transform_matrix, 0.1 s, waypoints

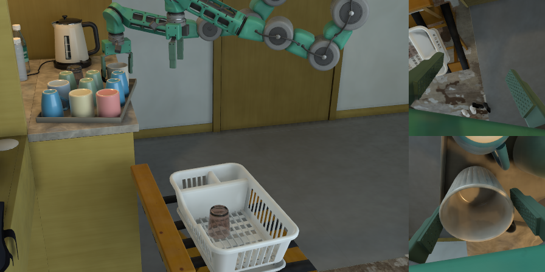R 605 -452 907, 1 -8 -100, 100 6 1, 104. L 480 -90 1038, 0 0 -100, -58 -82 0, 104. Base. Camera 1130 1554 1544, -38 -83 -42, -91 42 0
right matrix: -0.063 0.998 0.011 0.605 0.995 0.064 -0.079 -0.452 -0.079 0.006 -0.997 0.907; gripper: 0.104
left matrix: 0.816 -0.578 0.000 0.480 -0.578 -0.816 -0.002 -0.090 0.001 0.001 -1.000 1.038; gripper: 0.104
base: 0.000 0.000 0.000

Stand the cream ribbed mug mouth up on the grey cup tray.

right matrix: -0.065 0.998 0.003 0.605 0.995 0.065 -0.077 -0.452 -0.077 -0.002 -0.997 0.977
left matrix: 0.819 -0.574 0.001 0.480 -0.574 -0.819 -0.002 -0.090 0.002 0.001 -1.000 1.039
